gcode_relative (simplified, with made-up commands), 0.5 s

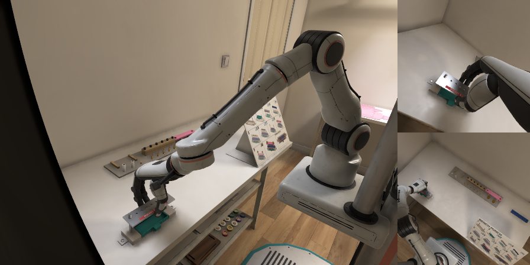R 455 542 880, 7 0 -100, 100 0 7, 44, tips 21 32 177, 33 97 178, 9 97 178, -14 61 79, -31 59 72. Base. Camera -16 913 1406, 57 -71 -41, -76 -64 7

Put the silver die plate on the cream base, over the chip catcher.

G91 G1 X0.4 Y0.0 Z-10.6 A0.2 B3.2 C0.4 S28.9
